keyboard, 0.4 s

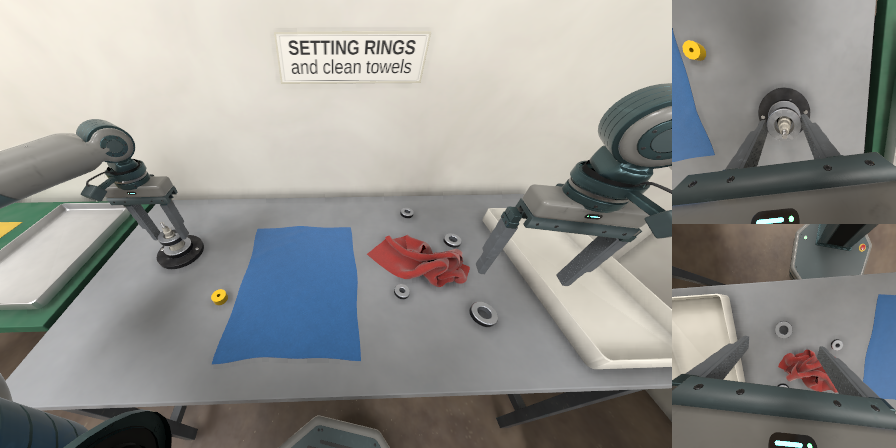R 340 354 255, 0 100 0, -98 0 19, 128. L -450 456 449, 0 100 0, -100 0 -5, 63. Base. Camera 1354, 0 68 73, 100 0 0

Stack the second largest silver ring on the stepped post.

L> f20 x10
